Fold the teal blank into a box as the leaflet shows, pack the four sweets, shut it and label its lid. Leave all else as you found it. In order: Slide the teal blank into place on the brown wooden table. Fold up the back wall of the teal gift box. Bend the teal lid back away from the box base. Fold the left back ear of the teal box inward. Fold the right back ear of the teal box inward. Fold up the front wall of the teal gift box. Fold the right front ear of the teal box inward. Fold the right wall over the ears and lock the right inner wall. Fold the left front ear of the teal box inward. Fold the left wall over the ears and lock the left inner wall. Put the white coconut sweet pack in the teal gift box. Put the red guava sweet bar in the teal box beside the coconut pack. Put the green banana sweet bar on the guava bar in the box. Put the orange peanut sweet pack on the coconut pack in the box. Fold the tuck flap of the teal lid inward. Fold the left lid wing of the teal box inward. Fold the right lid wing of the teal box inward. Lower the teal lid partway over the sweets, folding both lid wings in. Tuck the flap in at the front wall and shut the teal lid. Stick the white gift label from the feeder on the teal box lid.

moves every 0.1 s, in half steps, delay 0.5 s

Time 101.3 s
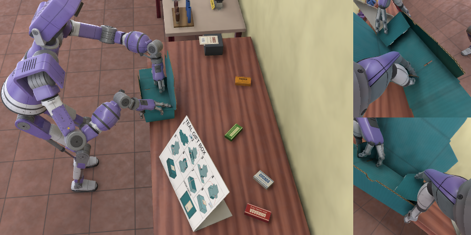C552 R456888568516598509595482524096t506492622i523623615m504653602r487599622e371862507 L462895630499597525485475596027t512456623i522445624m503384621r487393621e396841671

R489488491535496515500t515499501r501500499
R491488489535498515500r502501499
R491488489535498515500t515499501r503501498e486482471
R491488489535498515500t514499500r504500499
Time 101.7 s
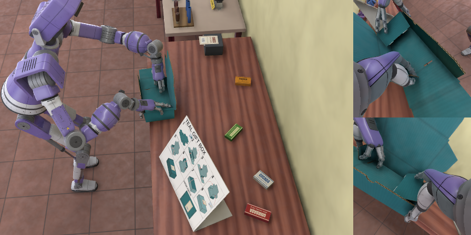C552 R455888567512598519596484523096t505493622i523623616m504653602r487599622e370861505 L462895630499597525485475596027t512456623i522445624m504384621r487393621e396841671

R491488489535498515500t513499499i499498501r504499500
R489490489535498515500i499497501r503497501
R491490487535498515500i499497501r501496502
R491492487535498515500r499494503
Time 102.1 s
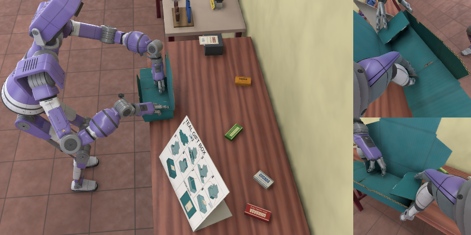C552 R453885566502591540597488522096t519491623i524623616m504653602r487600621e368859501 L462895630499597525485475596026t512456623i522445624m504384621r487393621e396841671

R493492489533498513500i500500501r497495503
R497494494519498508500r496497502
Rr496500500
Rr498503498
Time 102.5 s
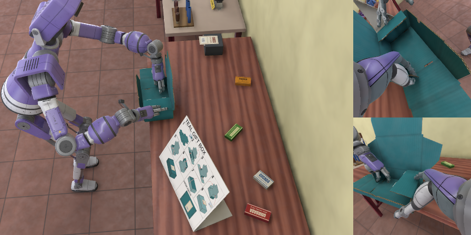C552 R450881564491576565598494520096t533490622i522619617m504653602r490599621e364855495 L462895630499597525485475596026t512456623i522445624m504385621r487393621e396841671

Rr501506496
Rr505506496
R502502500502500500500r507506496
Rt488492499i499491504r507504499
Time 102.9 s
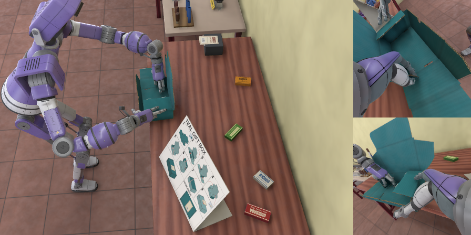C552 R448879563487565575598496521096t533491622i522619618m504653602r485596624e362856495 L462895630499597525485475596026t512456623i522445624m504384621r487393621e396841671

Rt488502502i499486506r501501501
Rt487505502i500486506r498498503
Rt493512503i500485504r496494503
Rt496509502i500485504r496491503
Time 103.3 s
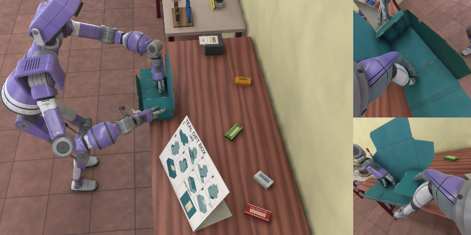C552 R448880563487564575598496520096t533491622i522619618m504653602r488602619e362856495 L462895630499597525485475596026t512456623i522445624m504385621r487393621e396841671

Ri500485503r497489503
Ri499485502r499492501
Ri499485501r502500499
R500504502i498485501r505507497
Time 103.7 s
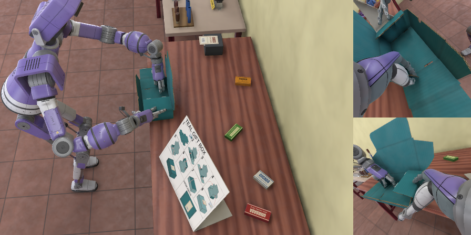C552 R448879563487564576598496520096t519492624i522605624m504653602r488603621e362856495 L462895630499597525485475596026t512456623i522445624m504385621r487393621e396841671

Rt501502500i497485500r507510497
Rt501506500i496487499r507512497
Rt501509500i497492499r506512497
Rt501511499r502510498
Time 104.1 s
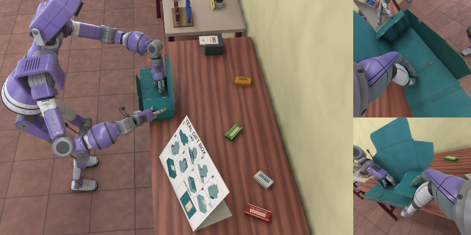C552 R448879563487564576598496520096t517500625i523588628m504653602r485592623e362856495 L462895630499597525485475596026t512456623i522445624m504384621r487393621e396841671

Rt501510499r496502500
R496512504494500496500r493493503
R489522509489504483500r495491503
R483530513486508473500i498496500r499493502
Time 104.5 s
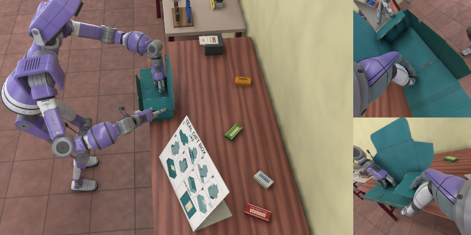C552 R448879563488564576598495520096t518505626i521578628m504653602r492605620e362856495 L462895630499597525485475596026t512456623i522445624m504385621r487393621e396841671

R479536514485510469500
R481534514488506477500
hold
R495526508496500504500
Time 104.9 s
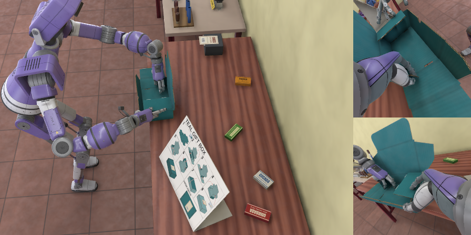C552 R448879563493566574598489519086t519515625i521579628m504653602r487603621e359857495 L462895630499597525485475596026t512456623i522445624m504384621r487393621e396841671

hold
R498522504
hold
R498522502504494504500
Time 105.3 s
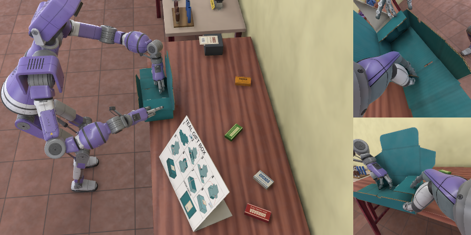C552 R446882565511570570595471514089t519515625i521585628m504653602r488600622e351859496 L462895630499597525485475596026t511456623i522445624m504385622r487393621e396841671

R496520500514492499500
R496516496523490494500
R497510494525490490500r500499500
R504506496519494492500r501498500
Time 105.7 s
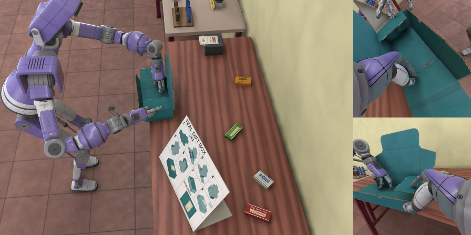C552 R446882565512570570594470514089t519515625i521585628m504653602r488600622e350860496 L462895630499597525485475596026t511456623i522445624m504385622r487393621e396841671

R514506503506498499500r502497499
R524506506496500504500r503498499
R527508508490502505500i499495499r503502499
R525512508484504505500r502506500e532476477
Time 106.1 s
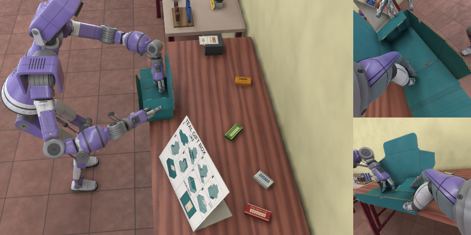C552 R445882564512560579592463514089t519515625i520584628m504653602r487600622e349860496 L462895630499597525485475596026t512456623i522445624m504385622r487393621e396841671

R517516510473502506500t500500501i498499500r500505500e533464463
R509520509465502505500t501504501r498502501e531464467
R505526508461502505500t501508501r498499501
R503530506469502505500t500510501
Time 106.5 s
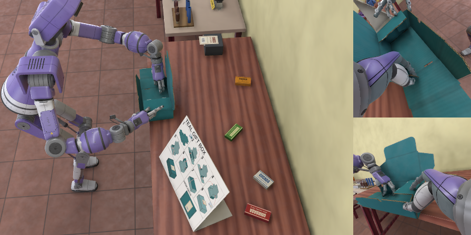C552 R449882565513557581591460514086t519513625i520574628m504653602r489597621e351863500 L462895630499597525485475596026t511456623i522445624m504385622r487393621e396841671

R505532506t500512501 L497522506510502505500
R506534504491500509500
R506534504
hold
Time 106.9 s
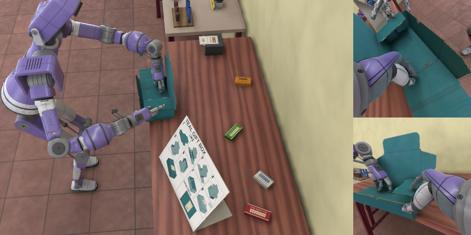C552 R450881565515572568591463519089t519510626i522574627m504653602r488601622e357856493 L462895630499597525484475595026t511456623i522445624m503386622r487393621e396841671

R504528504501498508500
R502518500513492509500
R500510496523490510500
R501504494529490509500t500501497
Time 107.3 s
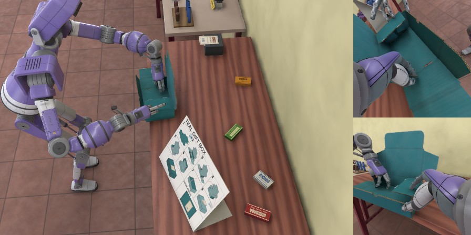C552 R450881565515576564591464521088t520511627i522576628m504653602r488600622e357855493 L462895630499597526484475595026t511456623i522445624m502386622r487393621e396841671

R497502492532490505500t499498496r500498500
R495502492532490501500t500500495i499495499r500497499
R493506493532492499500t500497498i499495499r500496499
R493508493532492501500t500499501r501496499
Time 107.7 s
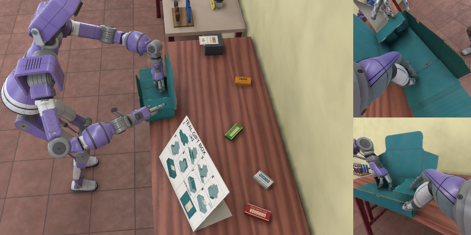C552 R450882565511569572591464521085t519515627i520577628m504653602r488600622e357854492 L462895630499597525484475596026t512456623i522445624m503386622r487393621e396841671

R500506496526494500500t500499502r501497501
R514504501t500501502r501498502
R526502506r501499502
R528502506r500501502
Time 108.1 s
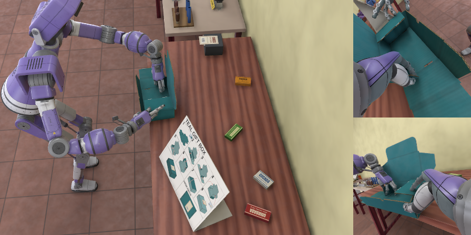C552 R448881563505550586590460518082t519516622i518571627m504653602r487599621e354862500 L462895630499597525485475596026t512457623i522445624m503386622r487393621e396841671

R522504506t500502500r499504501
R514502505t499503500r498507499
Rt499504500r498507497
Rt498503500r498506496
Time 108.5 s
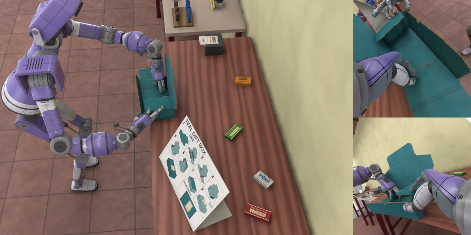C552 R450881563503540592589457516083t519514625i518570627m504653602r488596622e356866506 L462895630499597525485475596026t512457623i522445624m503386622r487393621e396841671

hold
Rt497501501r501498499
Rt498502501r502495501
Rt499501501r501495502
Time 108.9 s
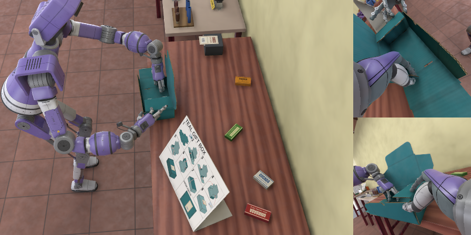C552 R452881564503540592589458516082t520515625i518570627m504653602r487602622e359866507 L462895630499597525485475596026t512457623i522445624m503386622r487393621e396841671

R504504502t499498500r501493503
R508504505t500495500r501494503
R505506506492502501500t500493500r501494503e503494488
R501508508480508500500
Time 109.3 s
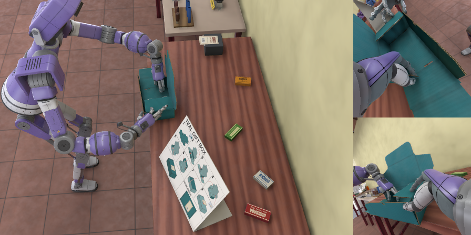C552 R452881564503540592589458516082t518515626i518570627m504653602r487603619e359866507 L462895630499597525485475596026t512457623i522445624m503386622r487393621e396841671

R499510508470510497500t501506498r499501499
R499512508466510497500r497502498
R499514508464510501500t501509498r495504497
R499514508464508501500t500510498r496502497
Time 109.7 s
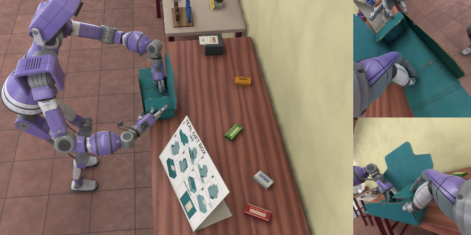C552 R453881564504542591589458516087t518510626i518570627m504653602r489598622e359865506 L462895630499597525485475596026t512457623i522445624m503386622r487393621e396841671

R501514508464504501500t499510499r498499499
R501514508464504503500r502498501e529458468
R502512504472504502500t497502501r505495503e519476486
Rt496496502r508495503
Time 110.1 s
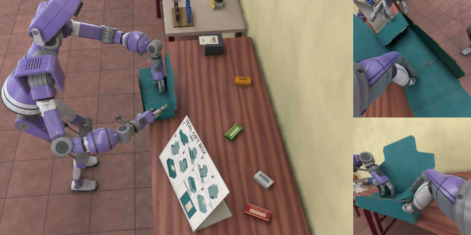C552 R453883565511561578590460518083t520514624i518571627m504653602r486601621e358859497 L462895630499597525485475596026t512456623i522445624m503386622r487393621e396841671

Rt495490503r508494503
R502510502
Rt503497499r500496500
Rt507501496
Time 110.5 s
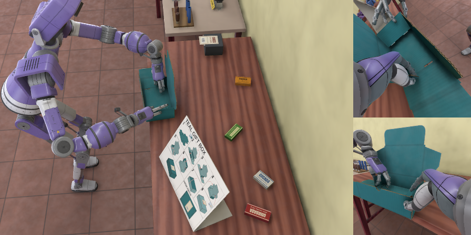C552 R453885566514578561591465524076t520521624i518571627m504653602r485601620e363851490 L462895630499597525485475596026t512456623i522445624m503386622r487393621e396841671

Rt507502496r499497499
Rt505508495r500496499
Rt501509497r501496500
Rt498510500r503496501
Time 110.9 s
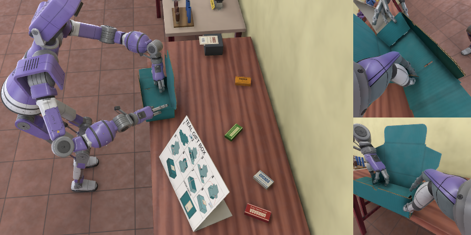C552 R453885566515578560591465523086t516511626i519570627m504653602r488601622e363851490 L462895630499597525485475596026t512457623i522445624m503386622r487393621e396841671

hold
hold
Rt494497503r503502501
Rt493501503r504502501
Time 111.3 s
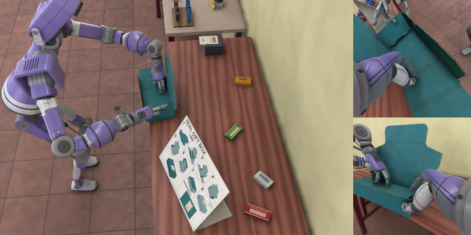C552 R453885566514579560590465524081t523517621i518571627m504653602r486598621e363851490 L462895630499597525485475596026t512457623i522445624m503386622r487393621e396841671

Rt492504502r505502501
R500510504490500503500t495504501r506503500
R499512506476502500500t497497500
R499514508466504499500t500491499r506502499
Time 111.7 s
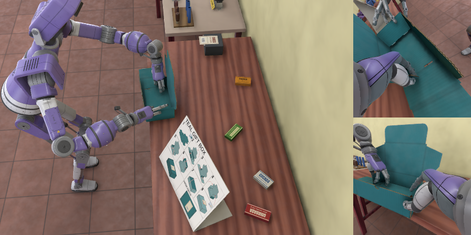C552 R453885566514579560591465524078t521520623i519571627m504653602r486598621e363851490 L462895630499597525485475596026t512457623i522445624m503386622r487393621e396841671

R499516510462504501500
R499520510462504501500t505499499r498498499
R499522508462504501500r496497499
R501520508462504499500t502503500r495495500
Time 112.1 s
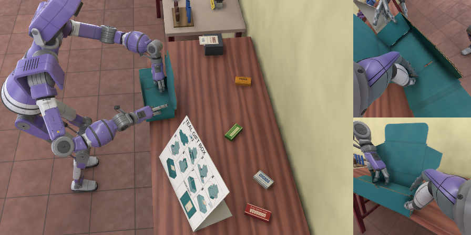C552 R453885566516583554591466525079t515519626i519572627m504653602r488600622e362852492 L462895630499597525484475596026t512457623i522445624m503386622r487393621e396841671

R501516506464506499500r498495500
R502512502474504500500t500501500r501499501
R504506500488502501500r503502501
R502504498
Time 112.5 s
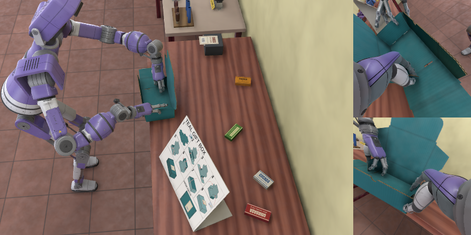C552 R453888566519594529592472529084t519514625i518572627m504653602r487599621e364858498 L462895630499597525485475596026t512457623i522445624m503386622r487393621e396841671

Rr502503500
R502504498500500500500r503503499
Rr503504499
R504504498r503504499
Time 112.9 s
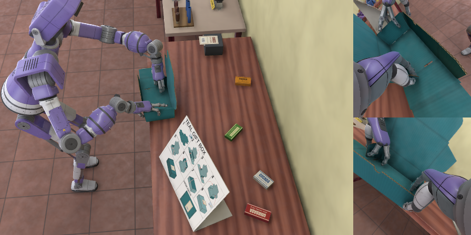C552 R453890567521597511592477531082t519515625i518570627m504653602r486597622e366861503 L462895630499597525485475596026t512457623i522445624m503386622r487393621e396841671

R508502499
R510502501
Rr500502499
Rr498502499
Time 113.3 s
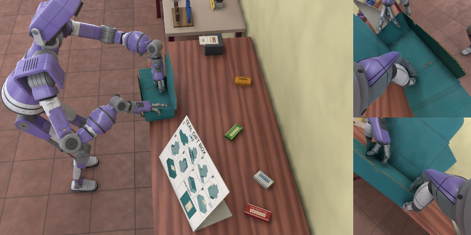C552 R453890566521597511592477531082t519515625i518571627m504653602r488599622e366861502 L462895630499597525485475596026t512457623i522445624m503386622r487393621e396841671

R504502500t499500500r497501499
Rr497500500
Rt499501501r498502501
Rt499503501r500511498
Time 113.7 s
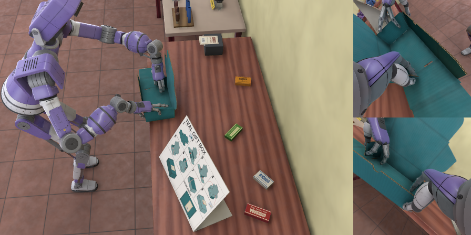C552 R453890566521597511592477531082t519514625i518569627m504653602r489600621e367861503 L462895630499597525485475596026t512457623i522445624m503386622r487393621e396841671

Rr500514496
Rt500502501r499514495
Rt500500501r499514494
Rt500499500r499514493
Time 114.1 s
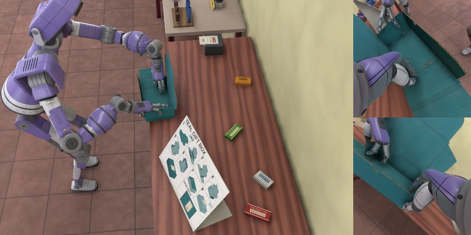C552 R453890566521597511592477531083t519513625i518569627m504653602r485601621e367860503 L462895630499597525485475596026t512457623i522445624m503386622r487393621e396841671

Rt500497499r499513492
Rt500496498r499513491
Rt501499498r499512490
Rt501503499r500512490
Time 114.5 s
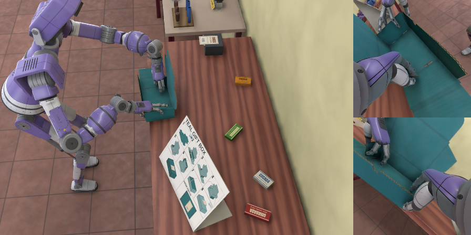C552 R453890566521597511592477531083t519514626i518569627m504653602r485618616e367860503 L462895630499597525485475596026t512457623i522445624m503386622r487393621e396841671

Rt500504500r500509491
Rr500504497
Rt500503500r499501499
Rt500504499
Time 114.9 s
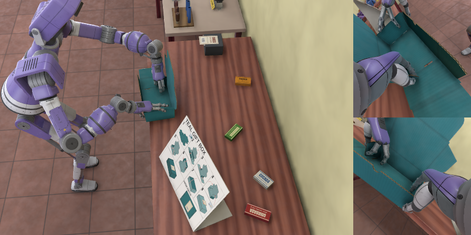C552 R453890566521597511592477531085t519511625i518569627m504653602r483635605e367860503 L462895630499597525485475596026t512457623i522445624m503386622r487393621e396841671

R506500499t501504499r500501500
R512498501t502503500r500501500
R512496501t504502500r500501499
Rt505503500
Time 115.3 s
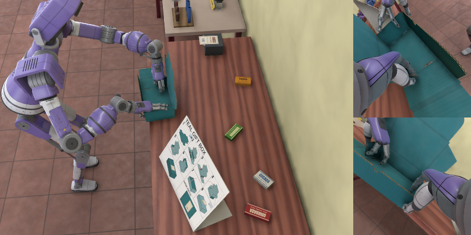C552 R453890566521597511592477531082t519514625i518569627m504653602r483643598e367860503 L462895630499597525485475596026t512457623i522445624m503386622r487393621e396841671

R506498501t506504499
hold
hold
R506496501500496500500
R506490503500486502500
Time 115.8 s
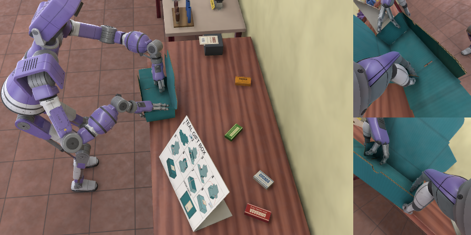C552 R454890566520597511592477531083t521513624i518568626m504653602r482644598e368860503 L462895630499597525484475596026t512457623i522445624m502386622r487393621e396841671

R504486504498480502500
R504484504498480502500
R504488504500484502500
hold
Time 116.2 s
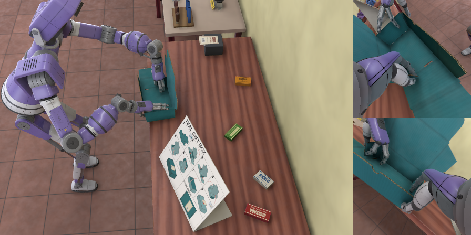C552 R454890567520597511592477532082t525514624i518568626m504653602r482645597e368860503 L462895630499597525484475596026t512457623i522445624m502386622r487393621e396841671

hold
hold
hold
R504498498502502500500
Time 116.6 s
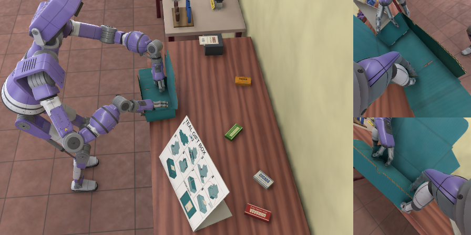C552 R454888567517598512587479544083t526514624i518570627m504653602r482645597e371856499 L462895630499597525484475596026t512457623i522445624m502386622r487393621e396841671

R504496496512508503500
R503496492522514504500
R503496492526518504500
R501496490526520504500
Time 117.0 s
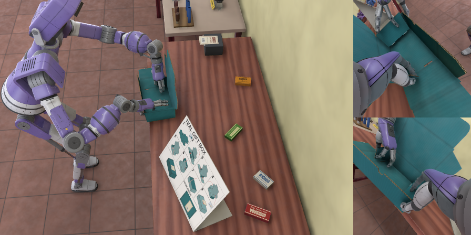C552 R454887568517598513586479546083t526514624i518570627m504653602r482645597e372855499 L462895630499597525484475596026t512457623i522445624m502386622r487393621e396841671

R501496490526518504500
R501496490526518504500
R501498490528520506500t499503500
R501500490526518504500
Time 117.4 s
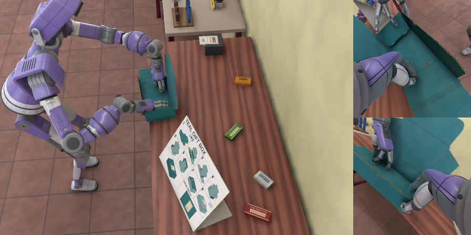C552 R454887567516596522590477538083t526514624i518571627m504653602r482645597e368857499 L462895630499597525484475596026t512457623i522445624m502386622r487393621e396841671

R503500492516512503500
hold
Rt502502499
Rt503502499
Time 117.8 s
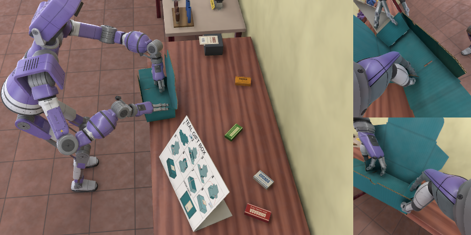C552 R454886566517591537594474521083t526515624i519571627m504653602r482645597e363859499 L462895630499597525484475596026t512457623i522445624m502386622r487393621e396841671

Rt502502499r501494507
Rr502489511
Rr503488511
Rr503488510
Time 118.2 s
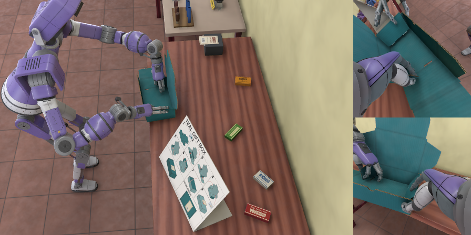C552 R453885566517588545596475513083t524515623i519572627m504653602r482645597e360860499 L462895630499597525484475596026t512457623i522445624m502386622r487393621e396841671

Rr502487509
Rt500502500r501487508
Rt498502500r501486507
Rt495502500r501486506
Rt492503499r501489504
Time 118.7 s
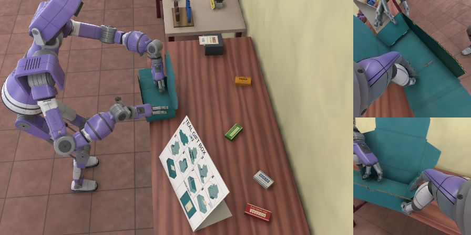C552 R453885566517588545596475513083t525515623i519572627m504653602r485633608e360860499 L462895630499597525484475596026t512457623i522445624m502386622r487393621e396841671

hold
hold
R504500494500492498500
R506502497502482498500
